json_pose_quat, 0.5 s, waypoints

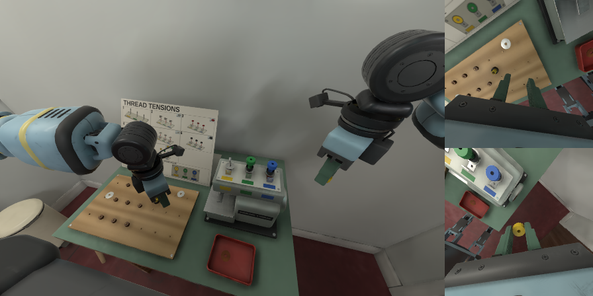R 449 -151 251, 0 -1 -100, 77 -63 0, 25. L 392 244 101, -1 0 -100, -69 -72 1, 35. Base. Head 13 41. Camera 204 19 504, 73 17 -66, 23 -97 0
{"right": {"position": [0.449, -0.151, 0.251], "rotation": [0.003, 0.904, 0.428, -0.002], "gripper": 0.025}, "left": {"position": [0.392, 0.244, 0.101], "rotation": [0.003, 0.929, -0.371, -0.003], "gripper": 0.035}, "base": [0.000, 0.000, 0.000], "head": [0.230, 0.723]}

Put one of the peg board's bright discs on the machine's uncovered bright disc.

{"right": {"gripper": 0.019}, "left": {"position": [0.446, 0.241, 0.065], "rotation": [0.003, 0.994, -0.108, -0.002]}, "head": [0.228, 0.723]}
